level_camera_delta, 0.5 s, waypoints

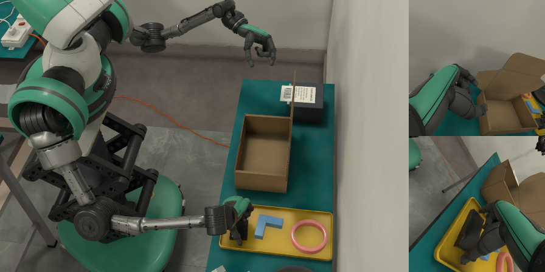R -7 1219 732, 32 95 -2, 11 -2 99, 72, tips 15 -12 123, 15 106 124, 6 44 74, -10 40 66, -21 39 60. L 89 1006 1179, 2 55 -83, -100 1 -2, 29, tips 15 -16 124, 15 -77 125, 6 -43 74, -10 -40 66, -22 -39 59. Base. Camera 1236, -7 75 66, 100 9 0

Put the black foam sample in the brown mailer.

R500501499500500500474t500513501i500486502m500500500r500500500l500500500 L500500500500500500499t500500500i500500499m500501500r499500500l500500500
